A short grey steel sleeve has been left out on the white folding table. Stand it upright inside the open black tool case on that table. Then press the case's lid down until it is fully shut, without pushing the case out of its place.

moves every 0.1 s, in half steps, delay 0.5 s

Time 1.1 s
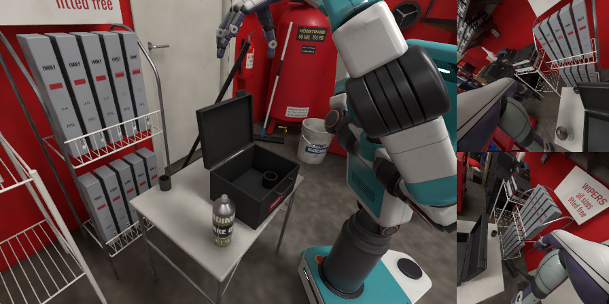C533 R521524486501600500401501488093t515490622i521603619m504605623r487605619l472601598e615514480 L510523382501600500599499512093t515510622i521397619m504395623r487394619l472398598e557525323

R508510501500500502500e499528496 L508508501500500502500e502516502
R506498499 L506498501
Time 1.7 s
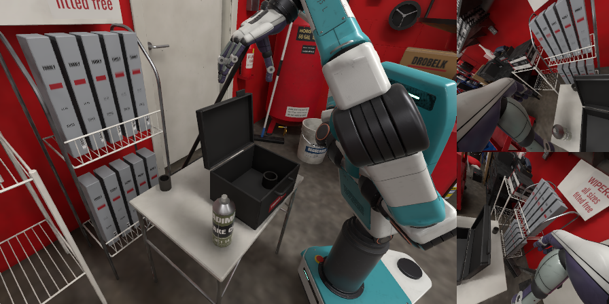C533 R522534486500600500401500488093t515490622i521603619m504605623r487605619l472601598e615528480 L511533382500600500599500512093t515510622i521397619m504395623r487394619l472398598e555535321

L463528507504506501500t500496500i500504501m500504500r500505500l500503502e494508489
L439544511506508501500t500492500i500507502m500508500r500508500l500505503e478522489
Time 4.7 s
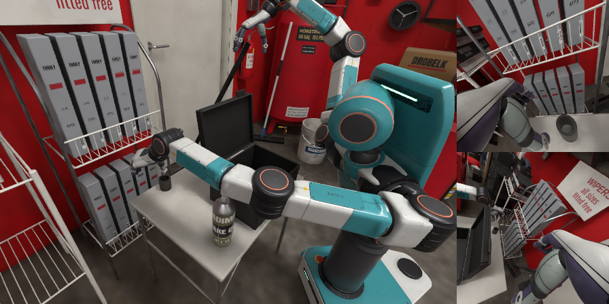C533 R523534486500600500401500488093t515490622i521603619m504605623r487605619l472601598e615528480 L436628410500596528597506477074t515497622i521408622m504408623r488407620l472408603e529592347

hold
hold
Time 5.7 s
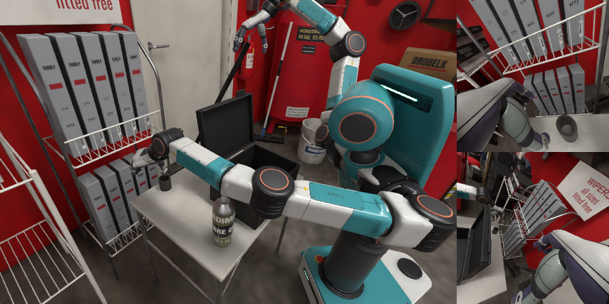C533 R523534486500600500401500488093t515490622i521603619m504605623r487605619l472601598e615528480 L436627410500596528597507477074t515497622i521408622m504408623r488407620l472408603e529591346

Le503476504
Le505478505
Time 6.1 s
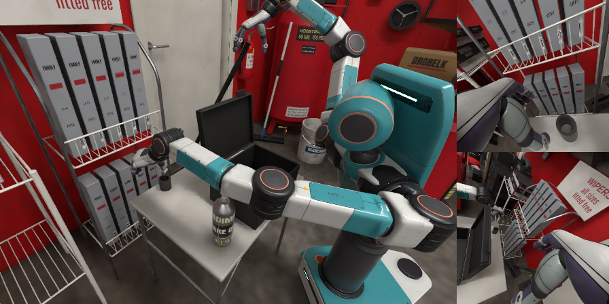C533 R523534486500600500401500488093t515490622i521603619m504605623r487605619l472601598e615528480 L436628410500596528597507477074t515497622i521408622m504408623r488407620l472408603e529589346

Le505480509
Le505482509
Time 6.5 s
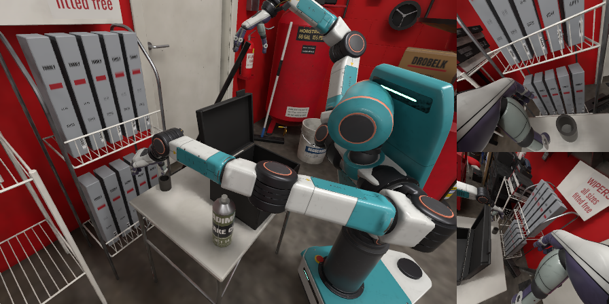C533 R523534486500600500401500488093t515490622i521603619m504605623r487605619l472601598e615528480 L436627410500596528597507478074t515497622i521408622m504408623r488407620l472408603e530584347

Le506486511
hold
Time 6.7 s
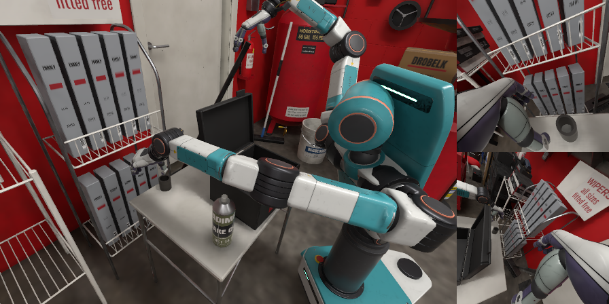C533 R523534486500600500401500488093t515490622i521603619m504605623r487605619l472601598e615528480 L436628410500596528597506478074t515497622i521408622m504408623r488407620l472408603e530582348

L500498500
hold
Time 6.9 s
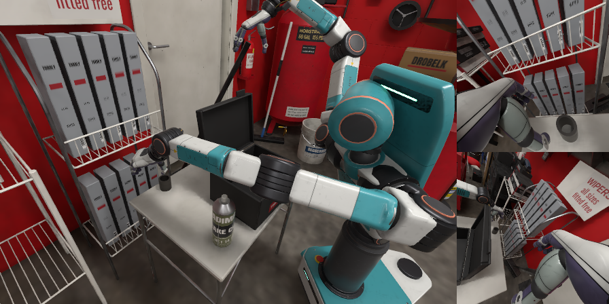C533 R523534486500600500401500488093t515490622i521603619m504605623r487605619l472601598e615528480 L436627410500596528597507478074t515497622i521408622m504408623r488407620l472408603e531580349

hold
hold
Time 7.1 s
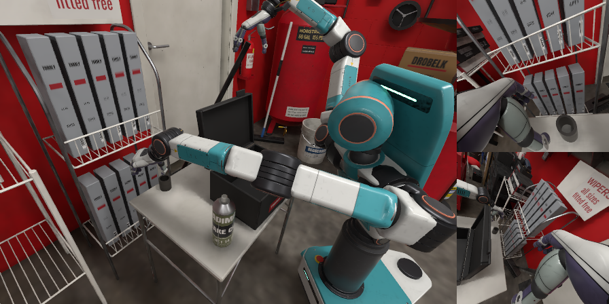C533 R523534486500600500401500488093t515490622i521603619m504605623r487605619l472601598e615528480 L436627410500596528597507478074t515497622i521408622m504408623r488407620l472408603e531579350

L507510509
L516522524
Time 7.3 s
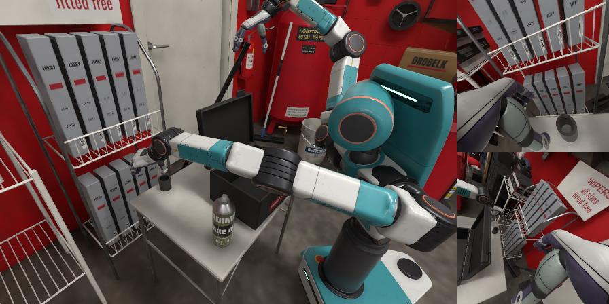C533 R523534486500600500401500488093t515490622i521603619m504605623r487605619l472601598e615528480 L436627410500596528597507477074t515497622i521408622m504408623r488407620l472408603e532579351

L522534537
L525542545e499514510
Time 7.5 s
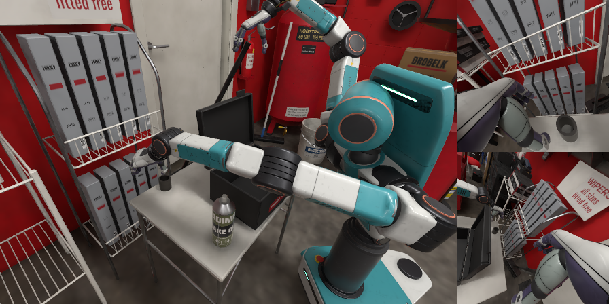C533 R523534486500600500401500488093t515490622i521603619m504605623r487605619l472601598e615528480 L436627410500596528597507477074t515497622i521408622m504408623r488407620l472408603e532579351

L522548539e497522508
L516550528t500498500i500507501m500502500r500501500l500501501e497526505
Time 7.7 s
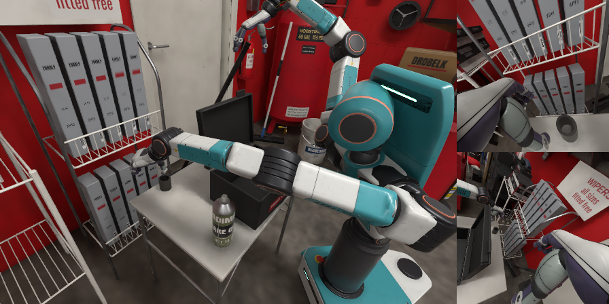C533 R523534486500600500401500488093t515490622i521603619m504605623r487605619l472601598e615528480 L437628411500596528597507477074t515497622i521408622m504408623r488407620l472408603e532579351

L510548515t500495500i500510501m500505500r500504500l500504501e494530499
L505550503r500504500
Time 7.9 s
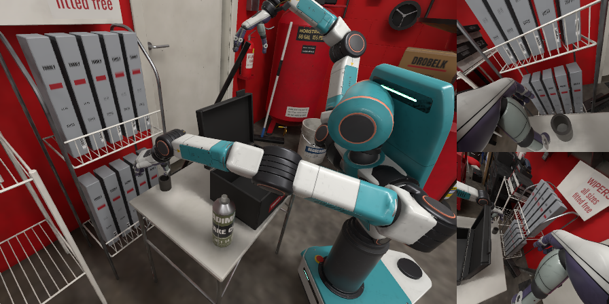C533 R523534486500600500401500488093t515490622i521603619m504605623r487605619l472601598e615528480 L440633416500596528597507478074t515497622i521408622m504408623r488407620l472408603e532578352

L500542498t500496500i500505500m500505500r500504500
L500532500i500504500m500505500r500504500l500499500e495530497
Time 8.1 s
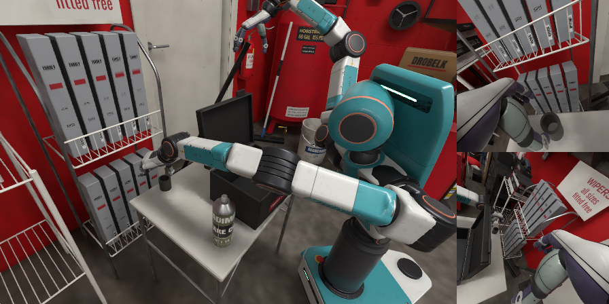C533 R523534486500600500401500488093t515490622i521603619m504605623r487605619l472601598e615528480 L441637419500596528597506478074t515497622i521408622m504408623r488407620l472408603e532581353

L500518500t500498500i500504500m500505500r500504500l500497499
Lt500497500i500504500m500505500r500504500l500499500
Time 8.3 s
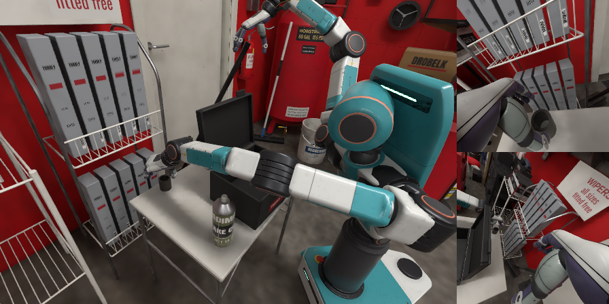C533 R523534486500600500401500488093t515490622i521603619m504605623r487605619l472601598e615528480 L443643421500596528597506477068t515495622i521414623m504410623r488409620l472410604e531584353

Lt500496500i500504500m500505500r500504500l501503501
Lt500496500i500505500m500505500r500505500
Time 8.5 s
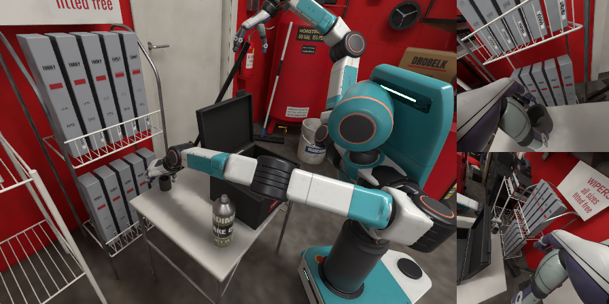C533 R523534486500600500401500488093t515490622i521603619m504605623r487605619l472601598e615528480 L443648421500596528597506477062t515492622i521418623m504413623r488411620l472412604e531587353

Lt500496500i500506500m500505500r500505500l500504501
Lt500497500i500506500m500505500r500505500l500504501
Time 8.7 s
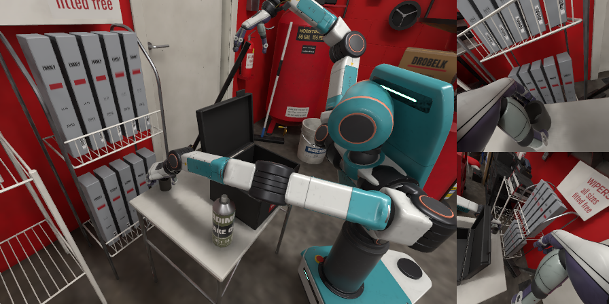C533 R523534486500600500401500488093t515490622i521603619m504605623r487605619l472601598e615528480 L442651421500596528597506478056t515490622i521421623m504417623r488415620l472410604e530590352

Lt500497500i500501500m500505500r500505500
Lt500502500m500505500r500505500l500501500
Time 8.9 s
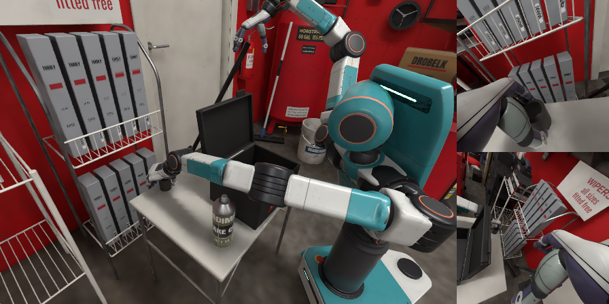C533 R523534486500600500401500488093t515490622i521603619m504605623r487605619l472601598e615528480 L443650421500596528597507478053t515489622i521423623m504419623r488416620l472411604e530590352

Lm500505500r500505500
Lm500505500r500506500
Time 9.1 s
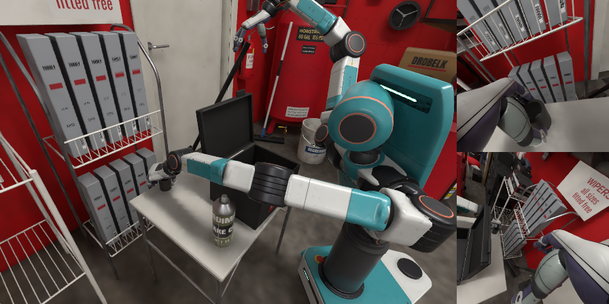C533 R523534486500600500401500488093t515490622i521603619m504605623r487605619l472601598e615528480 L442650421500596528597507478047t515486622i521426623m504423623r488420620l472414605e530590352

Lt500492499i500506499m500502499r500507500l500501501
Lt501477495i499513498m500505498r500506500l500505501
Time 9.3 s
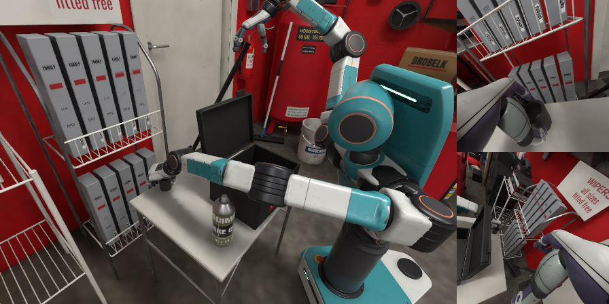C533 R523534486500600500401500488093t515490622i521603619m504605623r487605619l472601598e615528480 L442650421500596528597507478045t515486622i521427623m504426623r488423620l472416606e530590352

Lt503465490i499519496m500508497l500508502
Lt503464488i499521495m500510496l500510502
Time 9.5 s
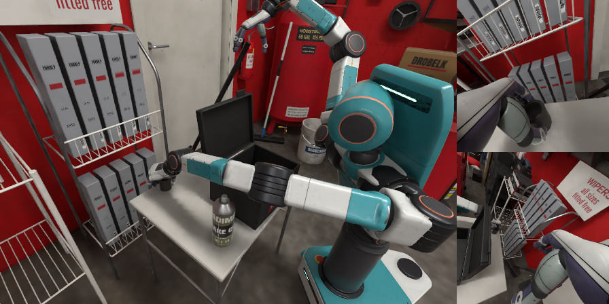C533 R523534486500600500401500488093t515490622i521603619m504605623r487605619l472601598e615528480 L442650421500596528597506478045t515487622i521426623m504428623r488426620l472416606e530590352

L500496500t504464488i499523494m500512496r500502500l500510501
L497480496i499524494m501513496r500502500l501510500
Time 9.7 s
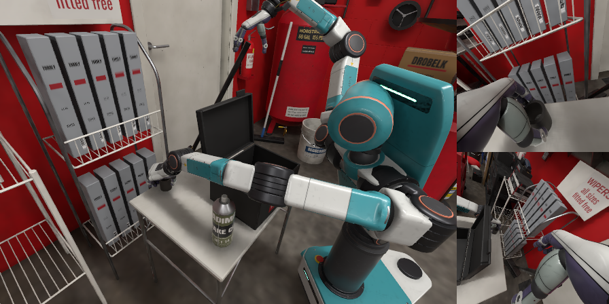C533 R523534486500600500401500488093t515490622i521603619m504605623r487605619l472601598e615528480 L442650421500596528597507478044t515487622i521427623m504430623r488430620l472416606e530590352

L494460489502502500500e498490484
L492436475502504500500e495486466
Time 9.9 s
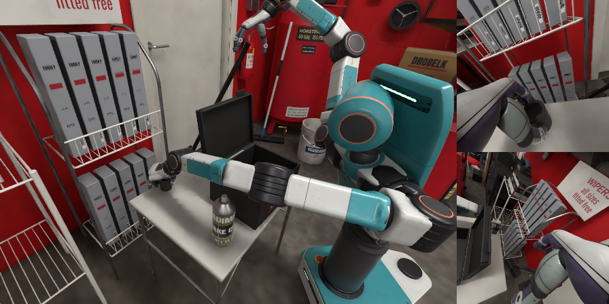C533 R523534486500600500401500488093t515490622i521603619m504605623r487605619l472601598e615528480 L443650421500596528597506477040t515483622i521428623m504429623r488433620l472422607e530590352

L489422463500506500500e494490460
L487418453500510500500e494494456
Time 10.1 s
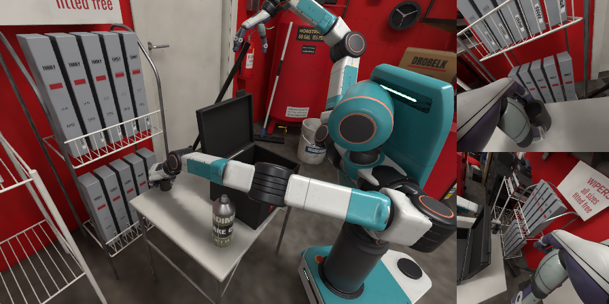C533 R523534486500600500401500488093t515490622i521603619m504605623r487605619l472601598e615528480 L443650421500596528597506477040t515483622i520428623m503430623r488434620l472429608e530590352

L490420443500514500500e495496452
L497422438500516500500
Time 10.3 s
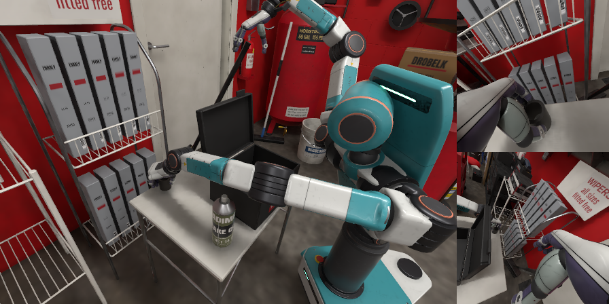C533 R523534486500600500401500488093t515490622i521603619m504605623r487605619l472601598e615528480 L442645420501596528597506477040t515483622i520428623m504430623r488435620l473433608e530589351

L511424436500516500500
L530434439500518500500
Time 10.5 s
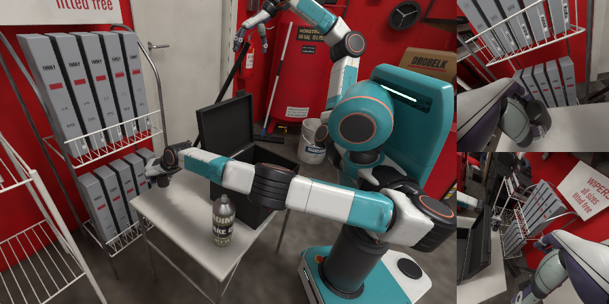C533 R523534486500600500401500488093t515490622i521603619m504605623r487605619l472601598e615528480 L441638416501596528597507475040t515483622i520428623m504430623r488435620l473434607e529587347

L546442441500518500500
L559452447502516500500
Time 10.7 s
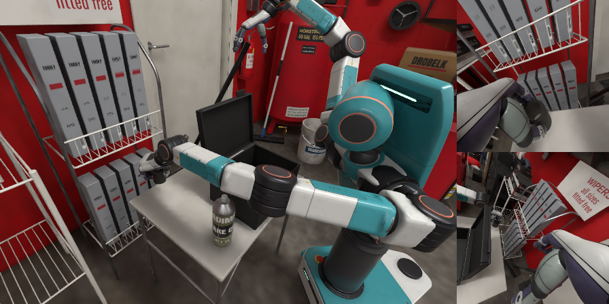C533 R523534486500600500401500488093t515490622i521603619m504605623r487605619l472601598e615528480 L439630410502596528595506470040t515483622i520428623m504430623r488435620l473434607e529587341

L562460455502514498500e520472414
L550472469500512498500
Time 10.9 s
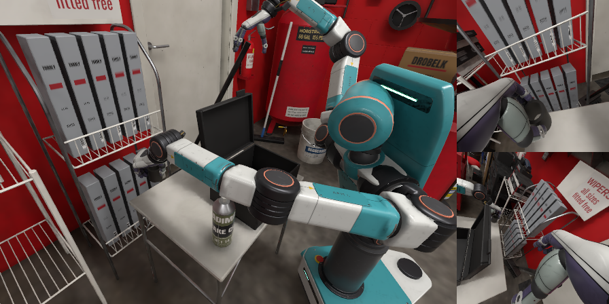C533 R523534486500600500401500488093t515490622i521603619m504605623r487605619l472601598e615528480 L441620402504596527593507463040t515483622i520428623m504430623r488435620l473434607e529584335

L534480481500508498500
L519490491
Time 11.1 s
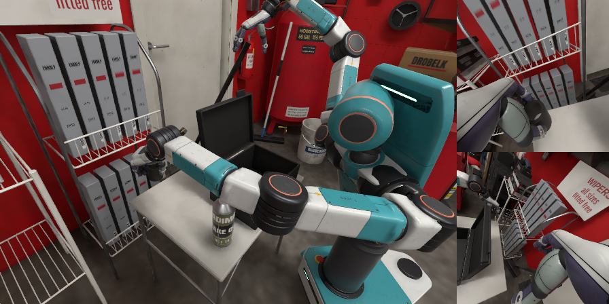C533 R523534486500600500401500488093t515490622i521603619m504605623r487605619l472601598e615528480 L445616397505596527590507458040t515483622i520428623m504430623r488435620l473434607e530581324

hold
hold
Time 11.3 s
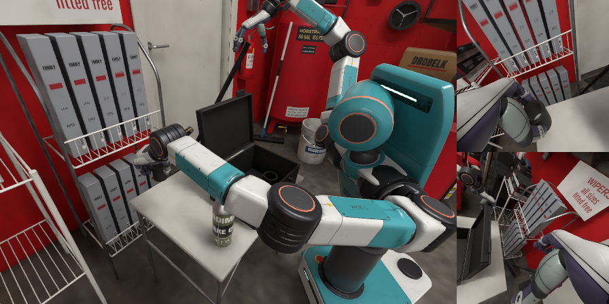C533 R523534486500600500401500488093t515490622i521603619m504605623r487605619l472601598e615528480 L453611390507596527588507452040t515484622i520428623m504430623r488435620l473434607e532578314

hold
hold
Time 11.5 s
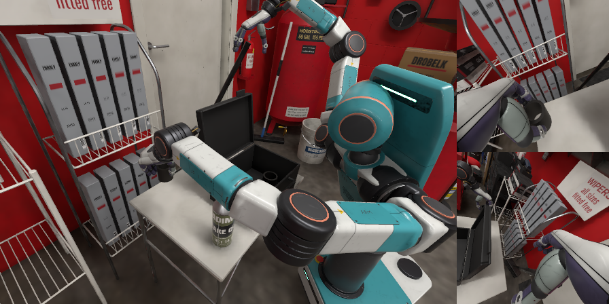C533 R523534486500600500401500488093t515490622i521603619m504605623r487605619l472601598e615528480 L455609389508596527587507450040t515484622i520428623m504430623r488435620l473434607e533577310

L524494497500506500500
L548488493500512500500
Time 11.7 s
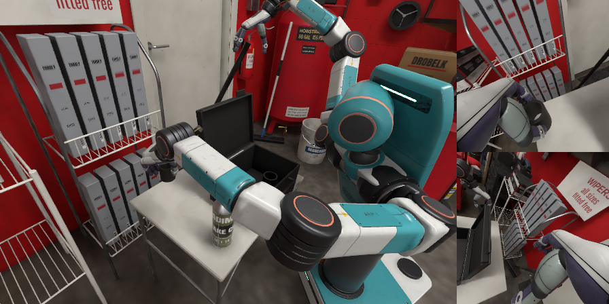C533 R523534486500600500401500488093t515490622i521603619m504605623r487605619l472601598e615528480 L456609389508596527586507450040t515484622i520428623m504430623r488435620l473434607e534576309

L573482489500516500500
L594482493500520500500e530486439
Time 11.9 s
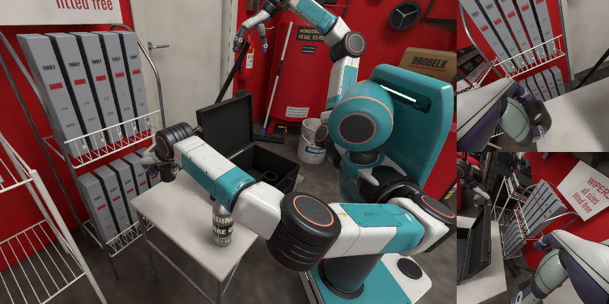C533 R523534486500600500401500488093t515490622i521603619m504605623r487605619l472601598e615528480 L456609389508596527586507450040t515484622i520428623m504430623r488435620l473434607e534576309

L605482501500524500500e529488445
L607484511500524500500e526490456
L606488523500518498500e522482471
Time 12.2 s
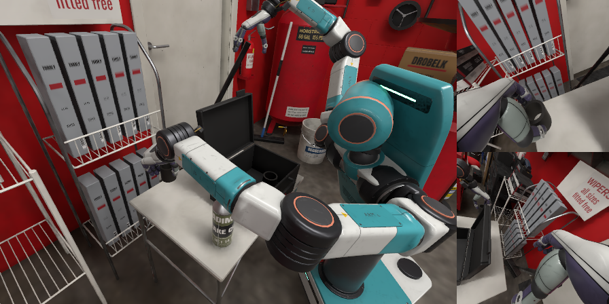C533 R523534486500600500401500488093t515490622i521603619m504605623r487605619l472601598e615528480 L459609388509596527585506448040t515484622i520428623m504430623r488435620l473434607e535576305

L604490536500512498500
L598494549500508498500
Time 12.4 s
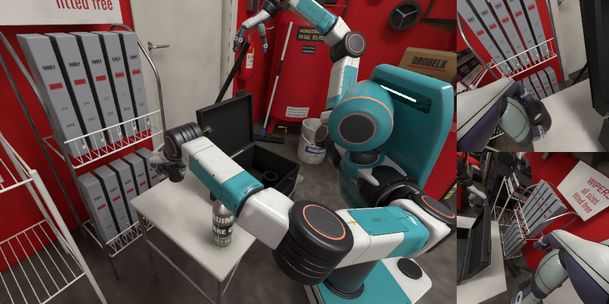C533 R523534486500600500401500488093t515490622i521603619m504605623r487605619l472601598e615528480 L468607387511596526581507442040t515484622i520428623m504430623r488435620l473434607e538575298

L593496557
L590498564500504498500e500464526
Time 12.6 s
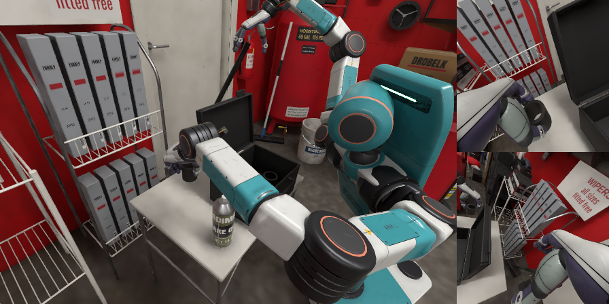C533 R523534486500600500401500488093t515490622i521603619m504605623r487605619l472601598e615528480 L483605388513596525574507434040t515484622i520428623m504430623r488435620l473434607e541574293

L587502568500504500500t503464487i500523494m500511496e497460537
L583510571500504500500e492468544
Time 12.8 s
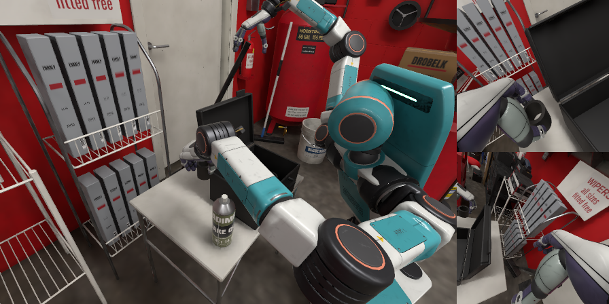C533 R523534486500600500401500488093t515490622i521603619m504605623r487605619l472601598e615528480 L491605390514596524572507431040t515484622i520428623m504430623r488435620l473434607e543571291

L576526566500504498500e489476548
L560554552500504498500
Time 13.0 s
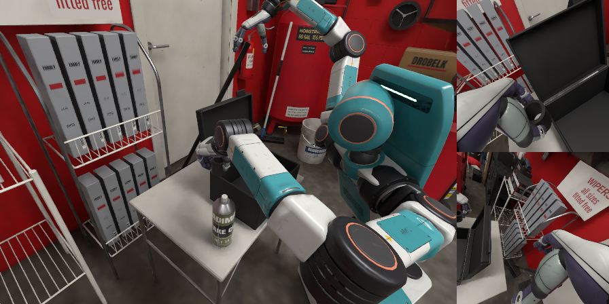C533 R523534486500600500401500488093t515490622i521603619m504605623r487605619l472601598e615528480 L504604398515596524570507429040t515484622i520428623m504430623r488435620l473434607e543569292

L544578536
L523600517
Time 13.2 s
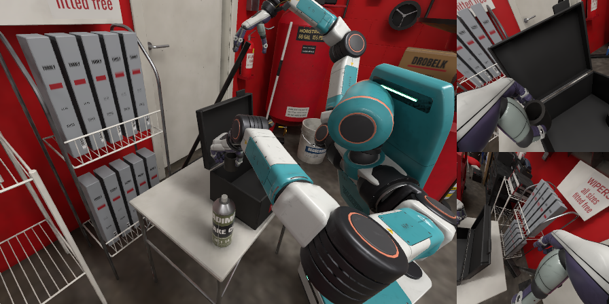C533 R523534486500600500401500488093t515490622i521603619m504605623r487605619l472601598e615527480 L511604403515596523570506428040t515484622i520428623m504430623r488435620l473434607e543564296

Re500500498 L507604505502500500500e475550512
L502600500e477558509
